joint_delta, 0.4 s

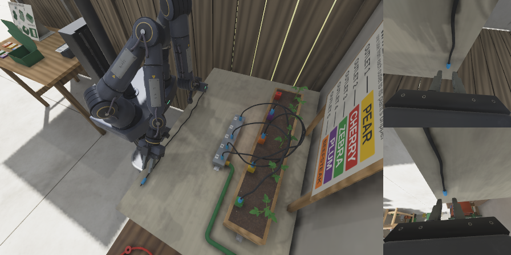R joints -58 71 -59 135 -23 16 -50, 302 -308 62, 1 -70 -72, 100 0 1, 25. L joints -35 50 -17 132 -63 52 -4, 297 247 62, 0 69 -72, -100 -1 -1, 25. Torso joints 527. Base. Camera 679 -437 769, -35 46 -81, 87 48 -10

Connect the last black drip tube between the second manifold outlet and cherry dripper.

R495517506505504494508500 L506511510502492511513500 B500500500
